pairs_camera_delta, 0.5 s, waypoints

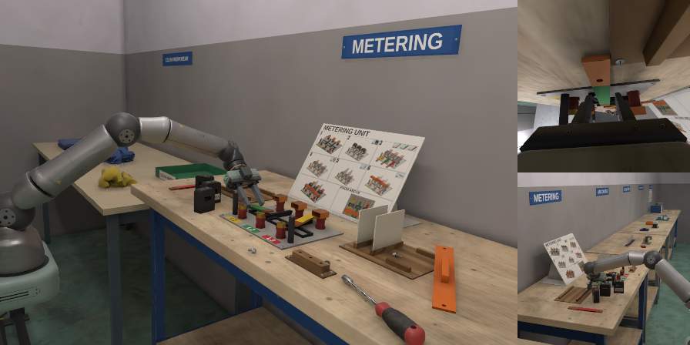R -15 95 1274, 41 76 -51, 84 -9 54, 41. Base. Camera 385, 4 -98 -21

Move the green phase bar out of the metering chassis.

position x=+0 y=+0 z=-1 grip=-40
